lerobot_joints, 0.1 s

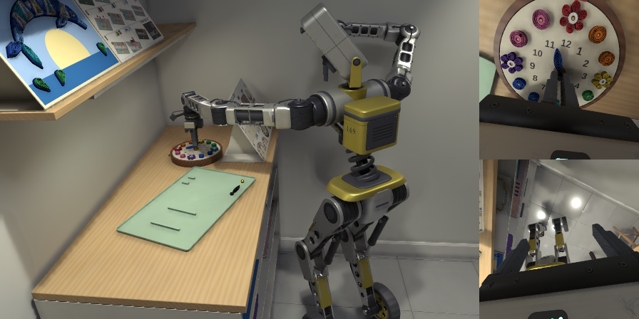R joints 139 46 -108 108 -53 97 -120, 359 -185 302, 0 0 -100, 0 -100 0, 110. L joints 86 45 -88 43 -91 88 52, 561 447 65, 0 0 -100, 81 -59 0, 8. Torso joints 387. Base. Camera -1124 1004 823, 82 -37 -44, -45 -89 -7
{"right_j1.pos": 138.7, "right_j2.pos": 45.7, "right_j3.pos": -108.1, "right_j4.pos": 108.4, "right_j5.pos": -53.2, "right_j6.pos": 97.1, "right_j7.pos": -120.4, "right_grip.pos": 100, "left_j1.pos": 86.1, "left_j2.pos": 45.0, "left_j3.pos": -87.7, "left_j4.pos": 43.3, "left_j5.pos": -91.5, "left_j6.pos": 87.7, "left_j7.pos": 52.1, "left_grip.pos": 7, "t1.pos": 386.9, "forward.pos": 0.0, "left.pos": 0.0, "turn_left.pos": 0.0}

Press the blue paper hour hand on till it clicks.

{"right_j1.pos": 138.5, "right_j2.pos": 45.5, "right_j3.pos": -108.2, "right_j4.pos": 108.2, "right_j5.pos": -53.2, "right_j6.pos": 97.0, "right_j7.pos": -120.4, "right_grip.pos": 100, "left_j1.pos": 85.2, "left_j2.pos": 44.6, "left_j3.pos": -87.7, "left_j4.pos": 42.5, "left_j5.pos": -91.4, "left_j6.pos": 86.9, "left_j7.pos": 51.7, "left_grip.pos": 8, "t1.pos": 386.9, "forward.pos": 0.1, "left.pos": 0.0, "turn_left.pos": 0.0}
